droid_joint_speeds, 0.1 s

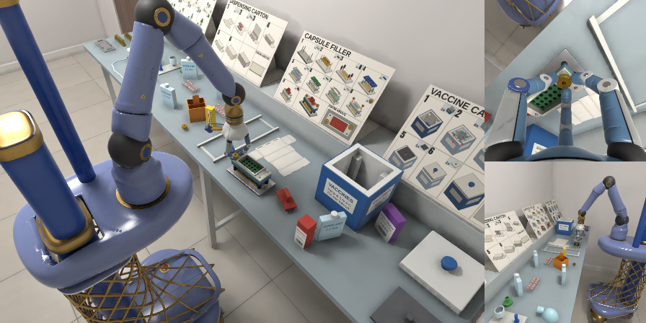R joints -29 27 -32 128 28 31 -48, 416 7 97, 1 0 -100, 92 39 1, 22, tips 0 -21 146, 17 9 146, -14 10 145. Torso joints 561. Base. Camera -102 -710 906, 44 57 -69, 79 -61 0

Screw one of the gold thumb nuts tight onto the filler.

[0.00, 0.01, -0.01, 0.01, 0.02, -0.02, 0.03, 0.84, 0.000, 0.000, 0.000, 0.000, 0.000, 0.000, 0.000, 0.000, 0.000, 0.000, 0.000, 0.000, 0.00]
